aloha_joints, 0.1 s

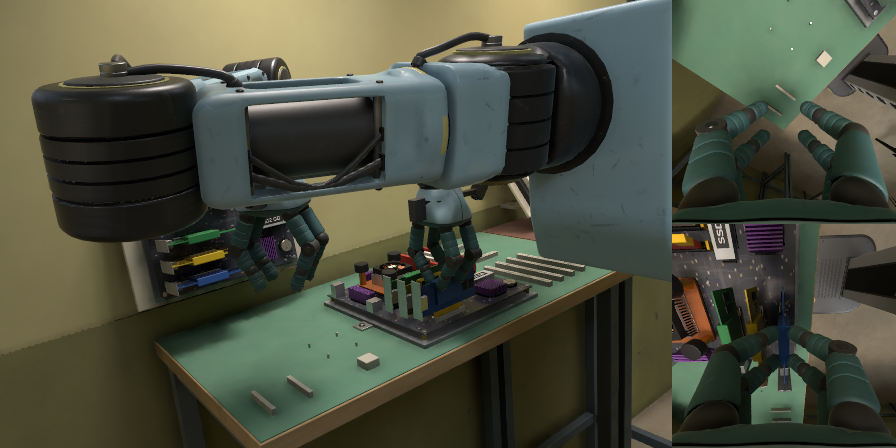R joints 97 9 -99 109 -86 80 101, 322 53 85, 0 0 -100, -100 2 0, 5, tips 18 -10 129, 19 10 130, -19 10 131, -19 -10 131. L joints 98 85 -88 133 -83 97 -93, 346 300 151, 0 0 -100, -79 -62 0, 33, tips 19 24 131, 19 -24 131, -19 -24 131, -19 24 131. Torso joints 687. Base. Camera -227 592 350, 82 -54 -22, -57 -82 -11
[1.709, 1.475, -1.537, 2.319, -1.447, 1.689, -1.627, 0.29, 0.019, 0.024, 0.131, 0.019, -0.024, 0.131, -0.019, -0.024, 0.131, -0.019, 0.024, 0.131, 1.695, 0.150, -1.725, 1.911, -1.503, 1.402, 1.763, 0.04, 0.018, -0.010, 0.129, 0.019, 0.010, 0.130, -0.019, 0.010, 0.131, -0.019, -0.010, 0.131, 0.687, 0.000, 0.000, 0.000]

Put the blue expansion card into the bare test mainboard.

[1.708, 1.473, -1.538, 2.313, -1.447, 1.688, -1.629, 0.29, 0.019, 0.025, 0.131, 0.019, -0.024, 0.131, -0.019, -0.024, 0.131, -0.019, 0.024, 0.131, 1.672, 0.147, -1.753, 1.904, -1.531, 1.380, 1.762, 0.00, 0.018, 0.020, 0.108, 0.019, -0.034, 0.089, -0.019, -0.035, 0.087, -0.019, 0.036, 0.087, 0.687, 0.000, 0.000, 0.000]
